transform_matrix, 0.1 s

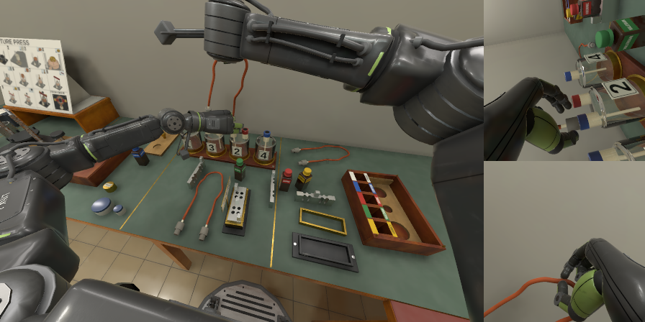R 590 168 411, 69 17 -71, 69 15 71, 0, tips 17 33 108, 19 51 109, 7 45 63, -10 43 56, -22 42 51. L 602 170 169, 86 -13 -49, 9 99 -11, 35, tips 15 -20 125, 24 -70 126, 7 -71 125, -10 -42 57, -22 -41 52. Base. Head 13 45. Camera 103 20 509, 69 15 -71, 22 -98 0
right matrix: -0.229 0.689 0.688 0.590 0.973 0.154 0.171 0.168 0.012 0.708 -0.706 0.411; gripper: 0.000; thumb: 0.017 0.033 0.108; index: 0.019 0.051 0.109; middle: 0.007 0.045 0.063; ring: -0.010 0.043 0.056; little: -0.022 0.042 0.051
left matrix: -0.499 0.091 0.862 0.602 -0.053 0.989 -0.135 0.170 -0.865 -0.113 -0.489 0.169; gripper: 0.035; thumb: 0.015 -0.020 0.125; index: 0.024 -0.070 0.126; middle: 0.007 -0.071 0.125; ring: -0.010 -0.042 0.057; little: -0.022 -0.041 0.052
base: 0.000 0.000 0.000
head: 0.219 0.785

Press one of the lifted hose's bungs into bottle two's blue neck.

right matrix: -0.229 0.689 0.688 0.590 0.973 0.154 0.170 0.169 0.011 0.709 -0.706 0.411; thumb: 0.018 0.041 0.103; index: 0.021 0.043 0.103; middle: 0.006 0.045 0.063; little: -0.021 0.041 0.051
left matrix: -0.502 0.078 0.862 0.571 -0.029 0.994 -0.107 0.179 -0.865 -0.078 -0.496 0.183; gripper: 0.055; thumb: 0.015 -0.012 0.125; index: 0.024 -0.082 0.125; middle: 0.007 -0.082 0.125; ring: -0.010 -0.041 0.062; little: -0.021 -0.040 0.056
head: 0.216 0.785
